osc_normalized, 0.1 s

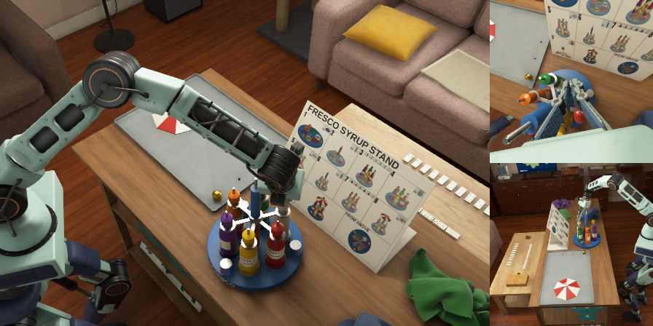R 648 -47 218, 21 37 -90, 88 -48 0, 6. Base. Camera 376 -715 1184, 16 63 -76, 97 -26 -1

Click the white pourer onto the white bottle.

[0.001, 0.000, -0.019, 0.000, 0.000, 0.000, 1.00, 0.000, 0.000, 0.000]
